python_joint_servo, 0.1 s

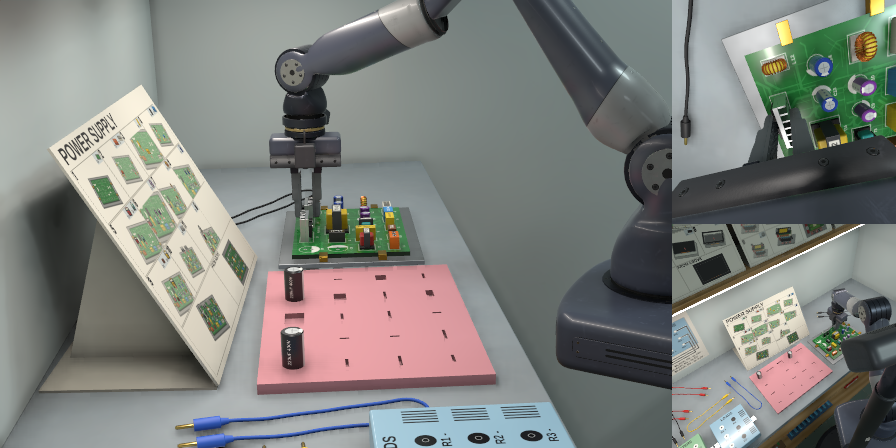R joints -8 47 65 0 67 66, 603 75 40, 1 0 -100, -85 -53 -1, 17. Torso joints 455. Camera -205 1293 453, 50 -81 -29, -85 -52 -3
arm.servo_j([-0.135, 0.823, 1.140, 0.003, 1.171, 1.149])
arm.gripper.move(0.017)
torso.move(0.455)

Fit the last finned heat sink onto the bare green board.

arm.servo_j([-0.135, 0.824, 1.139, 0.003, 1.171, 1.149])
arm.gripper.move(0.027)
